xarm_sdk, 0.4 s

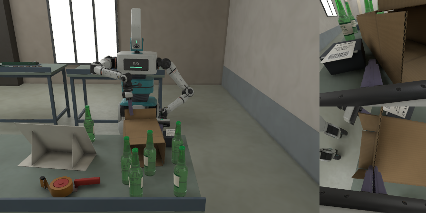R 525 9 947, -1 11 -99, 98 18 1, 3. L 501 209 769, 95 -8 -31, -9 -100 0, 0. Base. Camera 2156 251 1592, -94 -2 -34, -3 100 1
right.set_servo_cartesian([524.7, 8.6, 947.3, 179.3, -6.0, 100.5])
right.set_gripper_position(20)
left.set_servo_cartesian([501.3, 208.5, 768.9, -179.9, -72.1, -5.0])
left.set_gripper_position(0)
base.move(0.0, 0.0, 0.0)

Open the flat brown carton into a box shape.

right.set_servo_cartesian([524.7, 4.1, 940.8, 179.8, -6.1, 99.4])
right.set_gripper_position(0)
left.set_servo_cartesian([509.2, 191.1, 767.6, -179.7, -72.1, -4.4])
base.move(0.1, -0.1, 0.0)
